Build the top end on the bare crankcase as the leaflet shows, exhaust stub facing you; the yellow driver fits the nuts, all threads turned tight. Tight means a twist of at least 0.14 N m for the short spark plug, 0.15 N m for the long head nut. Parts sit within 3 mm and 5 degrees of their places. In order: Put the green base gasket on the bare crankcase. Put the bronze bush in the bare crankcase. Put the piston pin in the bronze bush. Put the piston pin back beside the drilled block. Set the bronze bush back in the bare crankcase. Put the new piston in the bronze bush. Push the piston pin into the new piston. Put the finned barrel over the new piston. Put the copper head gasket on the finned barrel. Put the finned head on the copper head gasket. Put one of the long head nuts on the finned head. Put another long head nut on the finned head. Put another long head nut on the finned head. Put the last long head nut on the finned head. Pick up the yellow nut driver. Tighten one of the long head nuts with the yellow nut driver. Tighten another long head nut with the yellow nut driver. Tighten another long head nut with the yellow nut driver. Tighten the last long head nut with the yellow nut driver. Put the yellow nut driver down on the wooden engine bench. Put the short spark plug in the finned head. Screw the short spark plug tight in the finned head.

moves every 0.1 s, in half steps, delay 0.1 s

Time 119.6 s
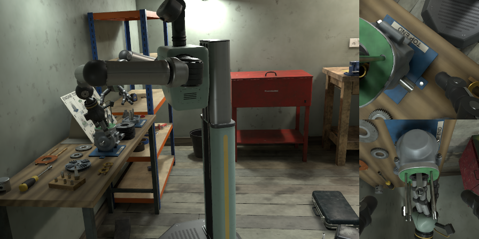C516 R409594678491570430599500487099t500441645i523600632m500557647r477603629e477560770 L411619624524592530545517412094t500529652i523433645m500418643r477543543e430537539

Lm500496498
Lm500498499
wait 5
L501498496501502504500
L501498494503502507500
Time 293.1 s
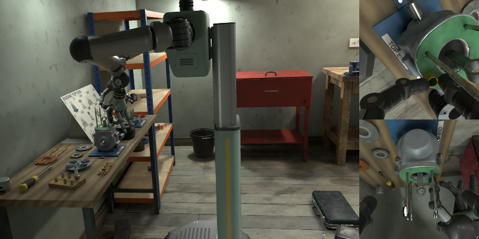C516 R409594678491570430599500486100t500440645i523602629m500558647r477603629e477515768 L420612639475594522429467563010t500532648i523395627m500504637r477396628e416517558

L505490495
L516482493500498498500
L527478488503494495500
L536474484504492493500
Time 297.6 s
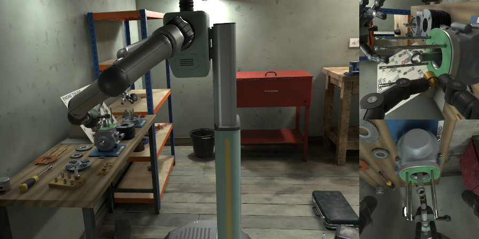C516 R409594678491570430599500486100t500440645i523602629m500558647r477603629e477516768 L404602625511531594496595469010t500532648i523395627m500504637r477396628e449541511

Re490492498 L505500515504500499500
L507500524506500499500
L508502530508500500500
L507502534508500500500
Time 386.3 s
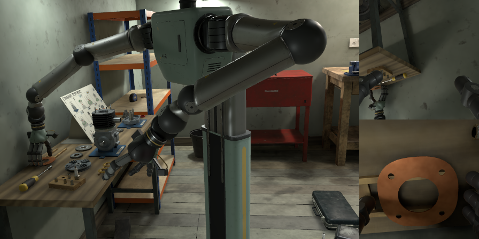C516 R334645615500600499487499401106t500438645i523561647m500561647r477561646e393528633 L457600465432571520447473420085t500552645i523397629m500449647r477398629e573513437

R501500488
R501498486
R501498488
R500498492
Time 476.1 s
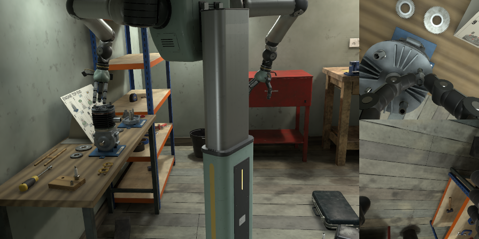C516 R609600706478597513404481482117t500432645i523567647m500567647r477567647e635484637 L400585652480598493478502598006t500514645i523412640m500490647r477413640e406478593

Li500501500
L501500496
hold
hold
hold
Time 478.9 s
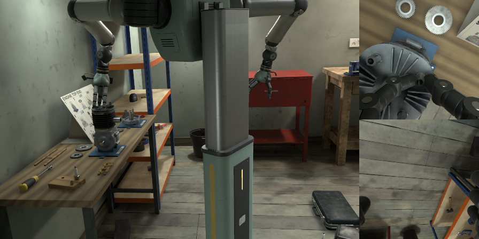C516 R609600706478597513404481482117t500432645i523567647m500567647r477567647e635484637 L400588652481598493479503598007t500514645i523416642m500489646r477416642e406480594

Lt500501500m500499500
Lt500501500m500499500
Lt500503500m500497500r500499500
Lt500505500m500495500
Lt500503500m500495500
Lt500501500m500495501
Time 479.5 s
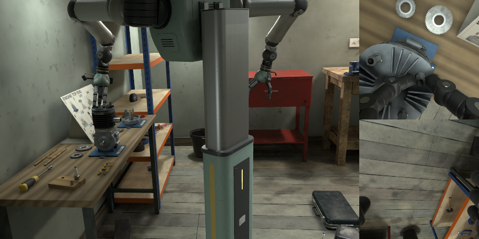C516 R610600706478597513404481482117t500432645i523567647m500567647r477567647e635484637 L400588652481598493479503598013t500518645i523414641m500487646r477414640e406480594

Lm500495501
L499488496m500495501
L499476494
L499462477500494498500i500496498r500496498
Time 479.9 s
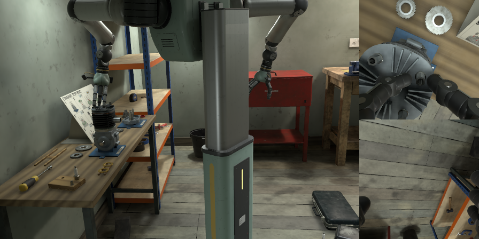C516 R609600706478597513404481482117t500432645i523567647m500567647r477567647e635484637 L399586651480598493479503598018t500518645i523414641m500483646r477414641e406479593

L498452452500488498500i500490493m500500501r500490494
L494450427502482500500i500488492m500501500r500489492e464460443
L491454410502476498500i500489492r500490492e466444433
L492470398502474498500i500493494r500493494e467452427
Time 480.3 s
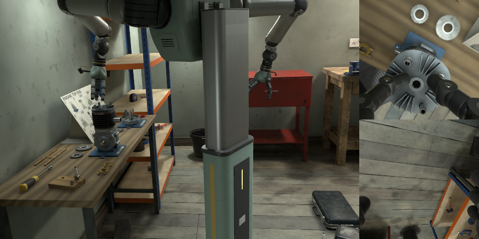C516 R609600706478597513404480482117t500432645i523567647m500567647r477567647e635484636 L398576637482598492466502594018t500518645i523402633m500483647r477403634e398469580

L492486396500472498500i500496496r500495496e464478422
L492508396500470498500r500497498
L491530402500472498500
L492550406500474500500i500499499
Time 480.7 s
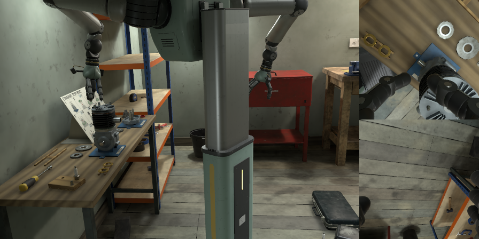C516 R610600706478597513404480482117t500432645i523567647m500567647r477567647e635484637 L397577615485598489447501585018t500518645i523398629m500483646r477398629e390468563

L491558410500474500500
L493562410500474500500
L493562410500474500500
L493562412500474500500r500499499
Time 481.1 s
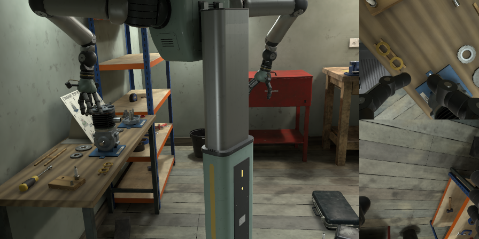C516 R609600706478597513404481482117t500432645i523567647m500567647r477567647e635484637 L396591596488598487431501572018t500518645i523398629m500483646r477398630e386477549

L493562412500476500500
L495564413500476500500e492550433
L495562413500474502500e498560426
L493562412500474502500e503560421
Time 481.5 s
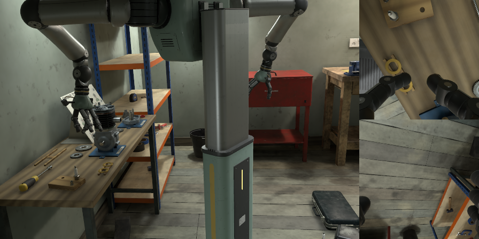C516 R609600706478597513404481482117t500432645i523567647m500567647r477567647e635484637 L395605578490598484418501558018t500518645i523398629m500483646r477397629e384488535

L493562410500476500500e510554420
L493562410500476500500e515550423
L493562412500474502500
L493562412500474502500
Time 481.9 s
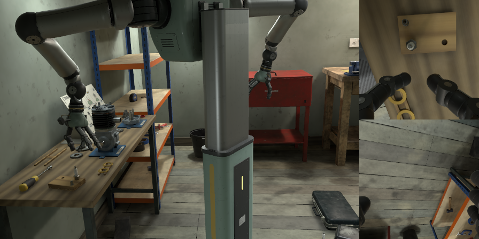C516 R609600706478597513404481482117t500432645i523567647m500567647r477567647e635484637 L393618559493598482409501541018t500518645i523398629m500483646r477397629e387498518

L494560417500476502500e522534439
L495550429500480502500
L496536446500484500500
L498518471502492500500
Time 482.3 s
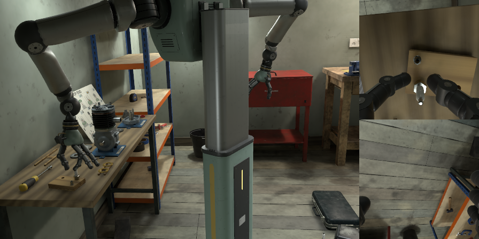C516 R609600706478597513404481482117t500432645i523567647m500567647r477567647e635484637 L392629544495598480403501526018t500518645i523398629m500483646r477397629e391504508

hold
hold
hold
hold
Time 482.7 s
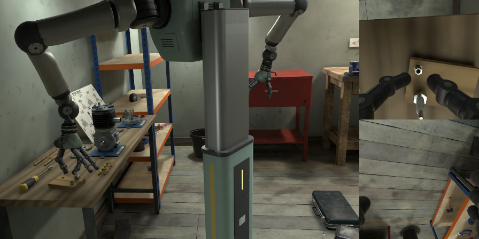C516 R609600706478597513404481482117t500432645i523567647m500567647r477567647e635484637 L392630543495598481403500525018t500518645i523398629m500483646r477397629e391504507

hold
hold
L502500500
hold
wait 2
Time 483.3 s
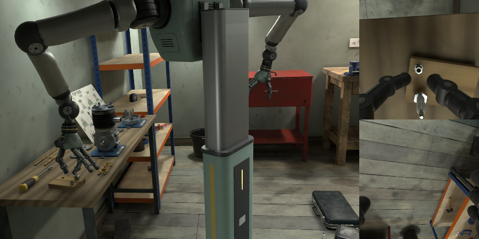C516 R609600706478597513404481482117t500432645i523567647m500567647r477567647e635484637 L392630543495598481403500525018t500518645i523398629m500483646r477397629e391504507

L500524498
L502548498
L502552498
L500544500
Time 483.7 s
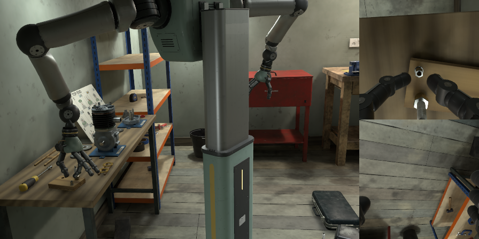C516 R609600706478597513404481482117t500432645i523567647m500567647r477567647e635484637 L393637543495598480403500525018t500518645i523398629m500483646r477397629e391509511

L500526498
hold
Lt500501500
hold
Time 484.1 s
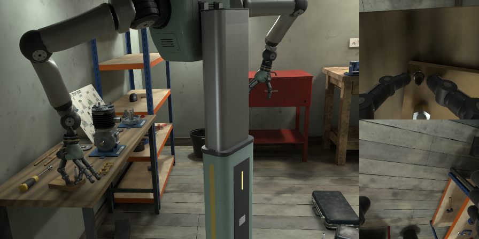C516 R610600706478597513404481482117t500432645i523567647m500567647r477567647e635484637 L392641543495598481403500525018t500518644i523398629m500483646r477397629e391510512

Lt500499500m500501500
L501500496t500496501m500505500
L501498494
Lm500500499
Lt500495500m500499500
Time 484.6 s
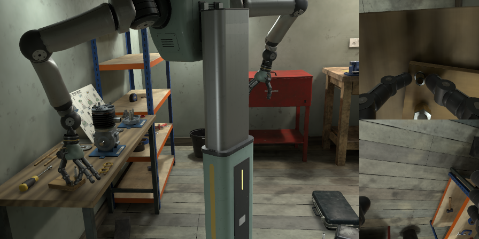C516 R609600706478597513404481482117t500432645i523567647m500567647r477567647e635484637 L393641543495598481403500526013t500516645i523398629m500485647r477397629e391510512

L499500496t500494500m500498500
Lt500498499m500501500
Lt500496498i500501501m500507498r500502502
Lt500496497i500502502m500509497r500506505
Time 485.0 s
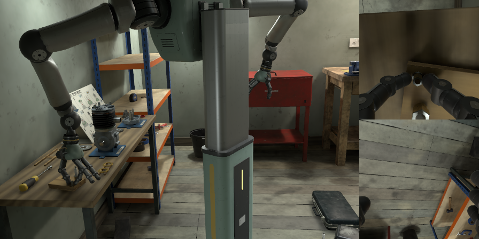C516 R609600706478597513404481482117t500432645i523567647m500567647r477567647e635484637 L392641543495598481403500525009t500512645i523398629m500485646r477397629e391510512

Lt500495498i500504503m500509497r500506505
Lt500495498i500506505m500508497r500506505
Lt500494498i500506505m500509497r500506505
Li500506505m500510496r500506505
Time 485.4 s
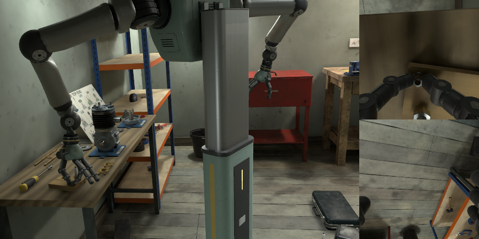C516 R609600706478597513404481482117t500432645i523567647m500567647r477567647e635484637 L392641543495598481403500525006t500511644i523403634m500488646r477404635e391510512

Lt500493497i500507505r500507505
Li500507504
Li500507504m500511496
Li500507504r500503502
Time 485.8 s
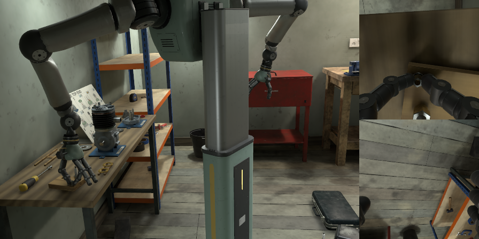C516 R609600706478597513404481482117t500432645i523567647m500567647r477567647e635484637 L392641543495598481403500525005t500511644i523412639m500488646r477411640e391510512

L500496498i500506503r500504502
L500492498i500505503
L500484498i500505503
L502466498r500504502
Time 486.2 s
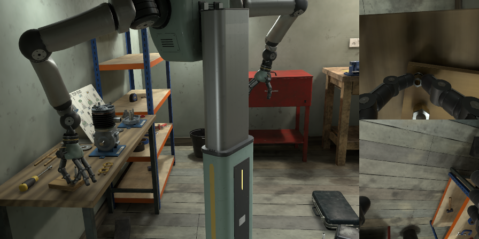C516 R609600706478597513404481482117t500432645i523567647m500567647r477567647e635484637 L392639543495598481403500525005t500511644i523418643m500488646r477415642e391509511

L502448498i500505502r500504502
L500432500
L502426509500504500500i500502501m500512495r500503501
L510430537500514500500e492472508
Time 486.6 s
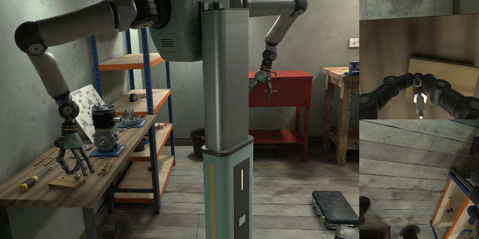C516 R609600706478597513404481482117t500432645i523567647m500567647r477567647e635484637 L393626544495598481404500527005t500511644i523422645m500488646r477419644e392502505

L516436565500522500500r500503501e483480537
L519442580500528498500e480482555
L520446584500530498500
L522446587500530500500
